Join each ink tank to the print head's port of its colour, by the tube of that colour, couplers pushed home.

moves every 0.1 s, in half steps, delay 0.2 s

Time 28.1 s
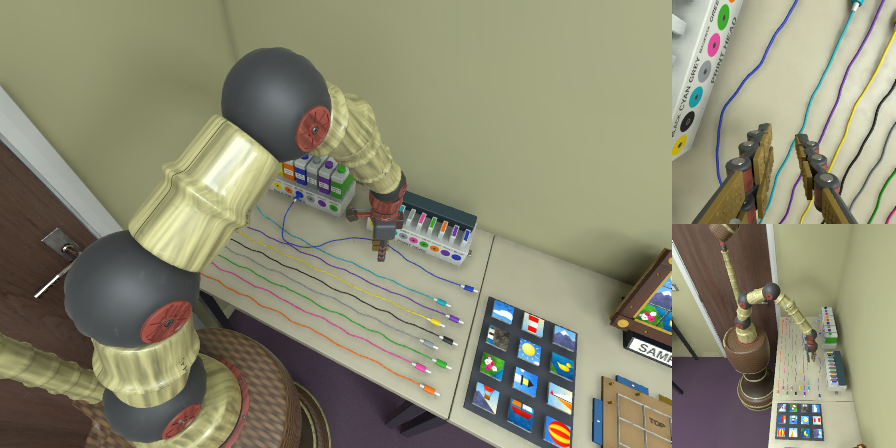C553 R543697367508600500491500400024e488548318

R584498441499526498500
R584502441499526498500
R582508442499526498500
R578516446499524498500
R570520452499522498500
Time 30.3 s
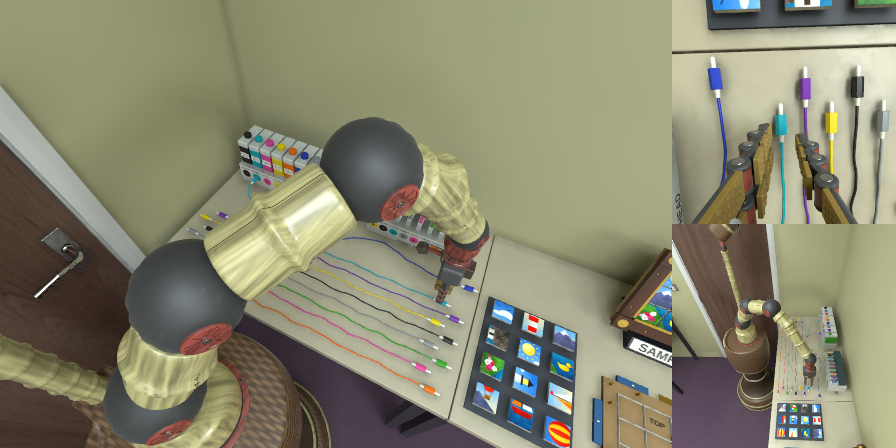C553 R577708345508600496456500410024e511561310

R498526501499500498500
R497518499
R498508501
R497500499
hold
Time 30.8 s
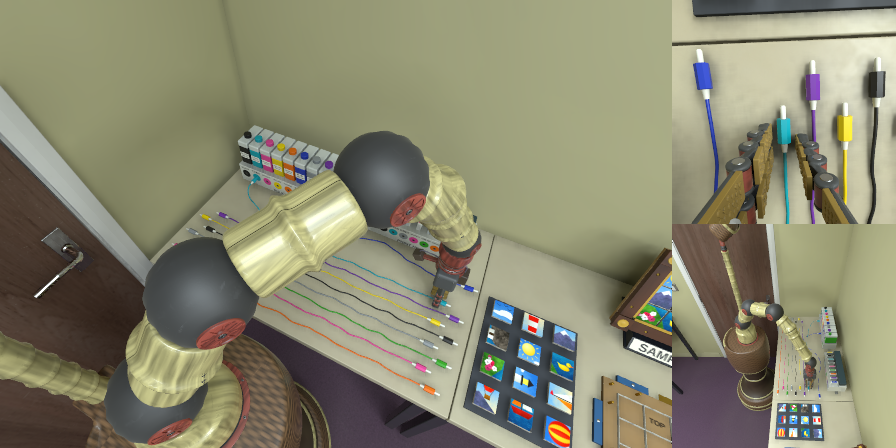C553 R577716345509600496456500410024e513566312

hold
R497496499500500500476
hold
hold
hold
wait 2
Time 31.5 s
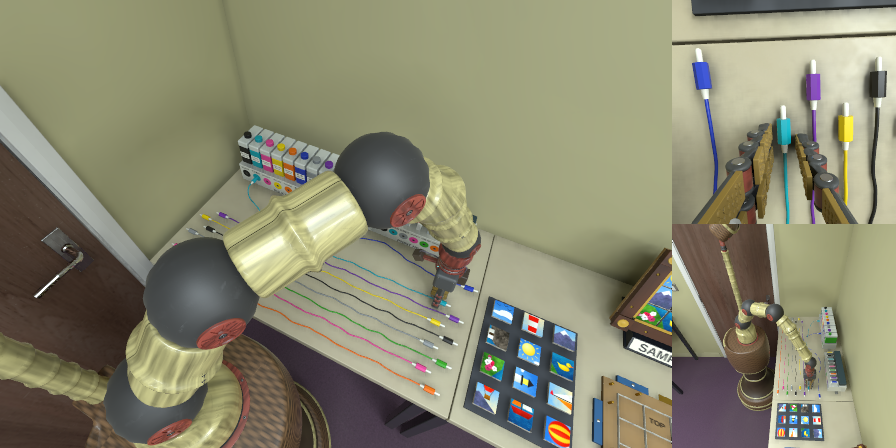C553 R577715345509600496456500410022e513566312

hold
hold
hold
hold
hold
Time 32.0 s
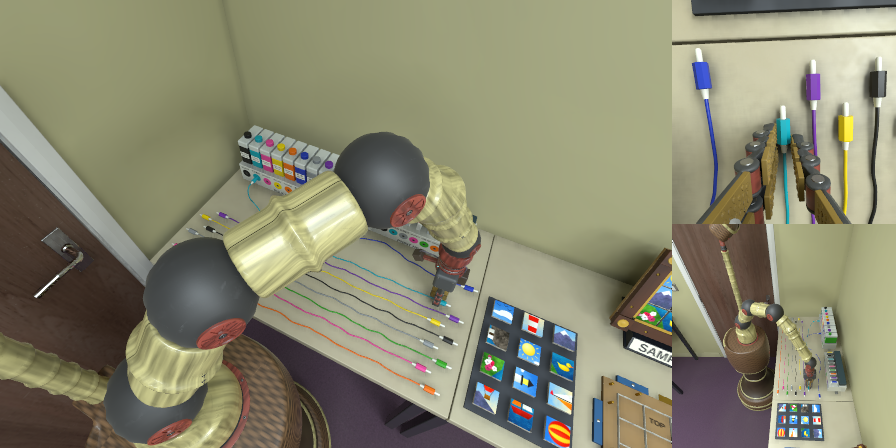C553 R577715345509600496456500410013e513566312

hold
R496492500
R494476505500492500500
R489460510500482500500
R485452515500474500500
